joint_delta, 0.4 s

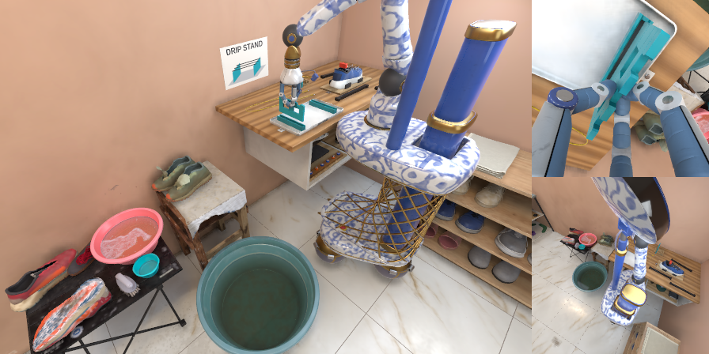R joints -69 13 -29 113 8 55 -53, 344 271 954, 1 0 -100, 0 100 0, 2, tips 0 -13 146, 5 5 145, -5 5 146. Torso joints 480. Base. Camera -352 1008 1409, 59 -49 -64, -67 -74 -5

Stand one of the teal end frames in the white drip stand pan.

R474507500524460454544523t500525484i474482476m526482476
